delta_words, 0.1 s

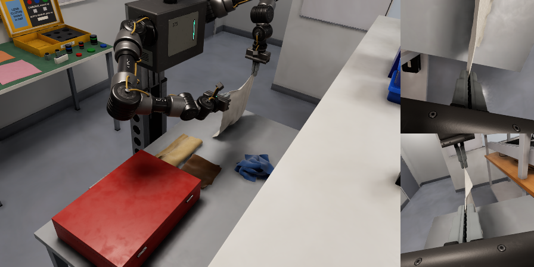R 163 677 1185, 55 17 82, 83 2 -56, 2. L 318 670 1416, -1 100 0, -83 -1 56, 2. Base. Camera 941, 4 60 80, 100 -7 0

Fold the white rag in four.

R right 21 down 7 near 14 tipaway 1 cw 1 tipleft 2 open 1 L right 21 down 7 near 14 tipaway 0 close 2 B500500500
